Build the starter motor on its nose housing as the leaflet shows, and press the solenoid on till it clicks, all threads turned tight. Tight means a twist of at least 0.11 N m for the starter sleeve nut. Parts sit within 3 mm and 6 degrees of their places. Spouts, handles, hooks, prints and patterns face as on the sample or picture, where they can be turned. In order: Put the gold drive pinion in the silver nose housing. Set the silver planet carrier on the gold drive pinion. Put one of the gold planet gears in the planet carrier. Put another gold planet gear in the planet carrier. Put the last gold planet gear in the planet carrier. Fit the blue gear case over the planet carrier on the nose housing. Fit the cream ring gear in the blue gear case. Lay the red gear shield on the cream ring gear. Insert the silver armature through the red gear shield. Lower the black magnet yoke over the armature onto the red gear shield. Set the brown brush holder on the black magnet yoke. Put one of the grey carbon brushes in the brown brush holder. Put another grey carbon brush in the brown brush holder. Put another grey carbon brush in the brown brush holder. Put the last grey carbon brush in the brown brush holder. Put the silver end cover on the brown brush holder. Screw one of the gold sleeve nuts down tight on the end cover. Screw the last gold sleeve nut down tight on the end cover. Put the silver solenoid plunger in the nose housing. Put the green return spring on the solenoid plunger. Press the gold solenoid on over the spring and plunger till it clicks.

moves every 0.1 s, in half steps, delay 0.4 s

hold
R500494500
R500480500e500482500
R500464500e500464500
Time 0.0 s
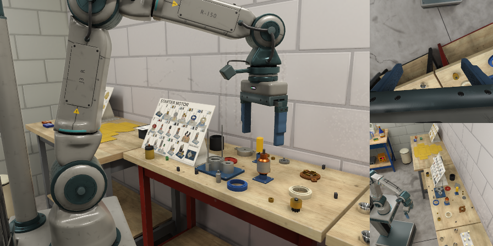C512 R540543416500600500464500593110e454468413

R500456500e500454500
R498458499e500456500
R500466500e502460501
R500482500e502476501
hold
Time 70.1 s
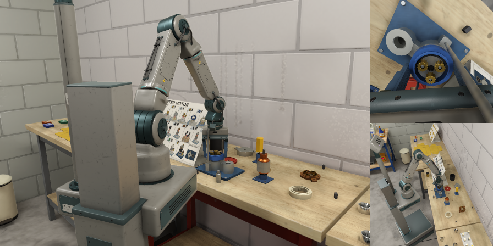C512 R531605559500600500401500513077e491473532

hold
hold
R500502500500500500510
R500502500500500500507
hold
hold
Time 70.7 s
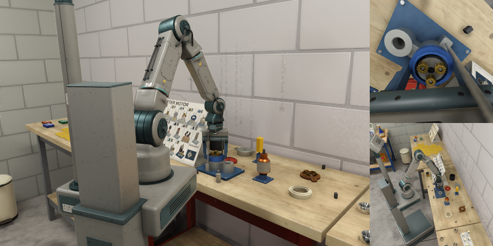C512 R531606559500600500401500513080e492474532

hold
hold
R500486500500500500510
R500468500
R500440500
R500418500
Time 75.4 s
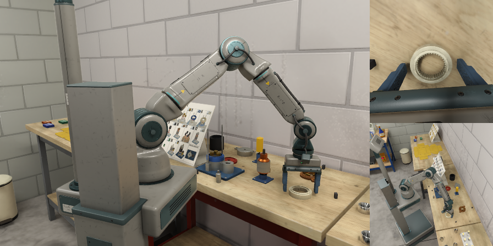C512 R599618493500600500402500520094e540496508

R500500500500500500460
R500500500500500500460
R500500500500500500460
R500500500500500500490
R500494500500500500490
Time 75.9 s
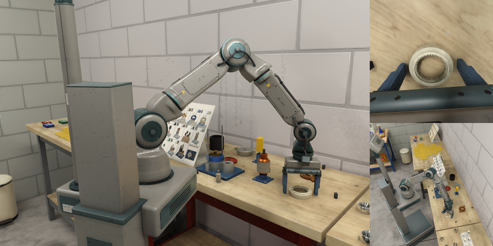C512 R599619493500600500402500520077e540497508

R500482500500500500490
R500460500
R499434502
R494414506e456452509
R484402513
R473402525
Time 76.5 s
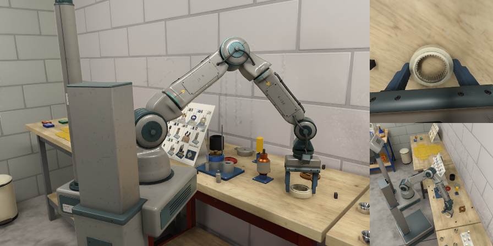C512 R599613493500600500402500520077e539494508

R461408536
R450418549
R443428556
R437438561
R433446564
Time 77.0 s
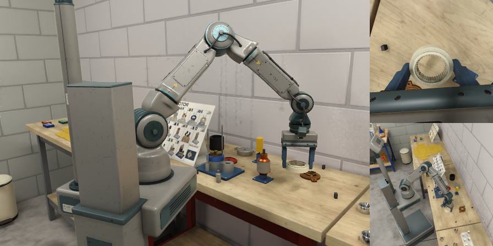C512 R592588500500600500402500520077e524480510

R429452566
R427458569
R428464572e431472499
R426468573
R425472572
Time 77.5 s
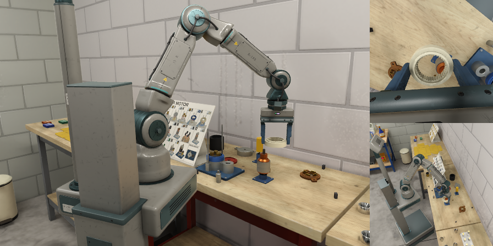C512 R575573516500600500402500520077e504468510

R423476571
R424480574
R423484576
R424490574
R422498573
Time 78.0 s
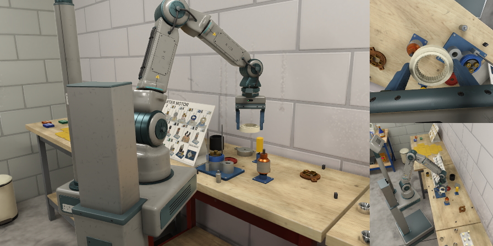C512 R555566536500600500402500520077e487461508

R427510569
R438522560
R458542541
R478564522
R493582507
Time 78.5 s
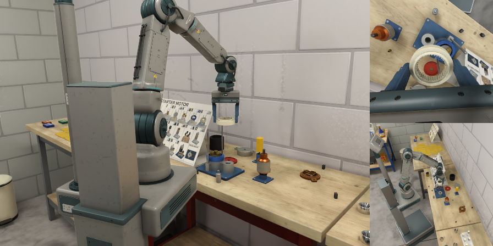C512 R537565553500600500402500520077e479459507

R500592500
R501590498
R501576498e521528551
R501554498
R500534500
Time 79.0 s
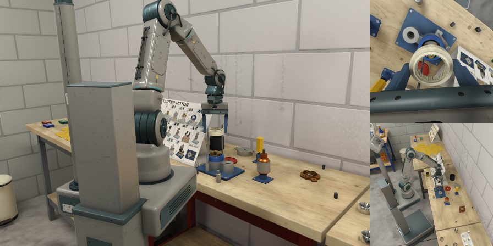C512 R531585559499600500402499520077e481464519

R500518500
R498508499
hold
hold
hold
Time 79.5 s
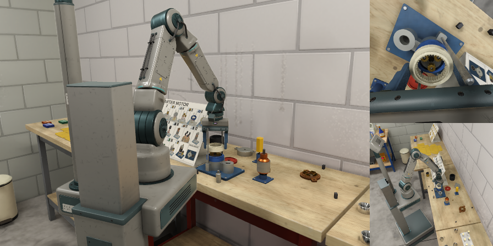C512 R531596559499600500402499520077e486469527

R502502501
R502504501
R500508500
R500510500
R500510500
R500510500
